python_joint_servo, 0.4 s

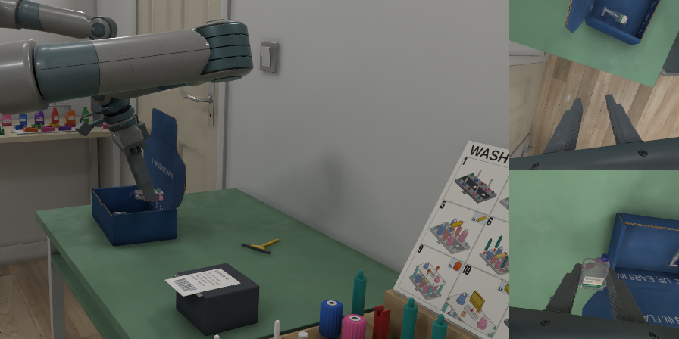R joints 104 42 -112 140 69 -83 -55, 482 -207 902, 32 -10 -94, 42 91 4, 43. L joints 111 32 -110 90 107 -82 -29, 656 193 992, 0 0 -100, -99 -13 0, 40. Torso joints 656. Base. Camera -405 -1275 1298, 74 63 -24, 65 -76 4
right.servo_j([1.814, 0.737, -1.954, 2.450, 1.205, -1.447, -0.957])
right.gripper.move(0.043)
left.servo_j([1.930, 0.566, -1.921, 1.579, 1.872, -1.422, -0.501])
left.gripper.move(0.040)
torso.move(0.656)
base.move(0.000, 0.000, 0.000)

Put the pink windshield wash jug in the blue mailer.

right.servo_j([1.770, 0.466, -1.899, 2.235, 1.217, -1.437, -0.923])
right.gripper.move(0.039)
left.servo_j([1.929, 0.567, -1.922, 1.581, 1.870, -1.421, -0.500])
torso.move(0.657)
base.move(0.000, 0.000, 0.001)
